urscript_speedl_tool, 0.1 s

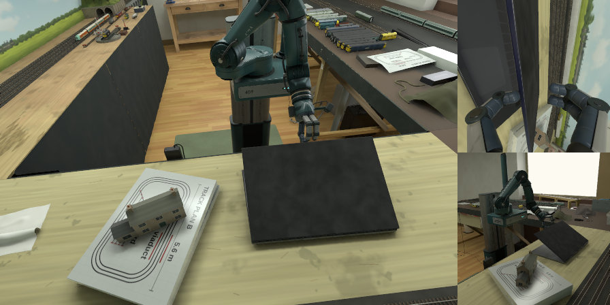R 207 449 496, 5 60 -80, 4 -80 -60, 38, tips 0 -26 107, 10 27 109, -10 26 109. Camera 609, -5 69 72, 100 7 0

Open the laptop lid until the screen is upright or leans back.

speedl(in_tool([-0.002, 0.129, 0.002, -0.22, 0.05, 0.04]), a=5)
rq_move(199)
set_thumb([0.000, 0.000, 0.000])
set_index([0.000, 0.000, 0.000])
set_middle([0.000, 0.000, 0.000])
